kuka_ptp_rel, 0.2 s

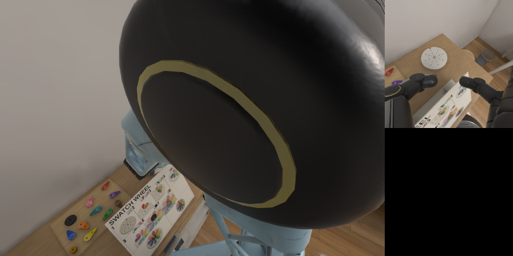R joints -82 13 -42 136 -88 24 -146, 562 270 1167, 71 -7 -70, -4 -100 6, 42, tips 0 -34 158, 30 125 157, 0 31 160, -30 123 159. Torso joints 594. Base. Camera 24 188 1757, 77 -15 -63, -19 -98 0

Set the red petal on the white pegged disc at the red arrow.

PTP_REL {A1 0.11, A2 0.04, A3 -0.06, A4 0.01, A5 -0.22, A6 -0.14, A7 0.12}
GRIP(42.1)
SET_base({forward 0.1, left 0.0, turn_left 3.81})
